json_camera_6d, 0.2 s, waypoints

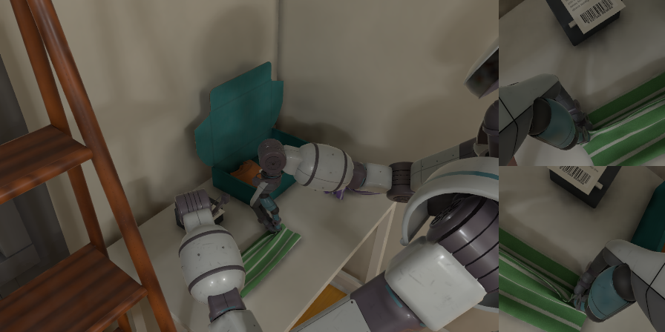R 86 197 1377, 46 88 12, -59 21 78, 0, tips 22 51 151, 29 70 154, 6 69 153. L -87 306 1230, 51 84 16, 59 -21 -78, 0, tips 22 -51 154, 33 -64 155, 6 -63 155. Base. Camera 999, -1 -81 -58
{"right": {"position": [0.086, 0.197, 1.377], "rotation": [-0.661, 0.427, -0.618, -0.594, 0.206, 0.777], "gripper": 0.000, "thumb": [0.022, 0.051, 0.151], "index": [0.029, 0.070, 0.154], "middle": [0.006, 0.069, 0.153]}, "left": {"position": [-0.087, 0.306, 1.230], "rotation": [0.627, -0.495, 0.601, 0.588, -0.205, -0.783], "gripper": 0.000, "thumb": [0.022, -0.051, 0.154], "index": [0.033, -0.064, 0.155], "middle": [0.006, -0.063, 0.155]}, "base": [0.000, 0.000, 0.000]}

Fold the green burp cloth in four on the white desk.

{"right": {"position": [0.086, 0.196, 1.376], "rotation": [-0.660, 0.423, -0.621, -0.602, 0.196, 0.774], "gripper": 0.000, "thumb": [0.023, 0.060, 0.148], "index": [0.030, 0.061, 0.151], "middle": [0.006, 0.068, 0.152]}, "left": {"position": [-0.087, 0.305, 1.229], "rotation": [0.628, -0.494, 0.601, 0.596, -0.192, -0.780], "gripper": 0.000, "thumb": [0.022, -0.054, 0.152], "index": [0.031, -0.062, 0.154], "middle": [0.006, -0.064, 0.154]}, "base": [0.000, 0.000, 0.000]}
